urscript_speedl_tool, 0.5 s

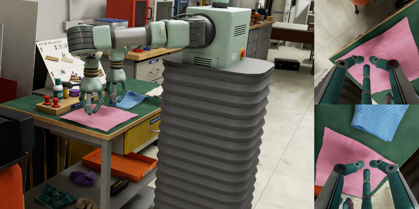R -158 520 1638, 0 100 0, 86 0 -51, 16, tips 0 -15 146, 14 8 147, -14 8 147. L -244 521 1477, -1 100 0, -86 -1 51, 15, tips 0 16 147, 14 -8 147, -13 -8 147. Base. Camera 1382, 2 31 95, 100 -6 0

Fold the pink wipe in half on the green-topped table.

speedl(in_tool([0.000, -0.001, 0.020, 0.00, 0.00, -0.02]), a=5) # right
rq_move(173) # right
set_thumb([0.000, -0.032, 0.002]) # right
set_index([0.026, 0.014, 0.000]) # right
set_middle([-0.027, 0.015, 0.000]) # right
speedl(in_tool([-0.002, 0.002, 0.018, 0.00, 0.00, -0.03]), a=5) # left
rq_move(173) # left
set_thumb([0.000, 0.029, 0.000]) # left
set_index([0.026, -0.015, 0.000]) # left
set_middle([-0.027, -0.015, 0.000]) # left
set_base([0.000, 0.000, 0.000])
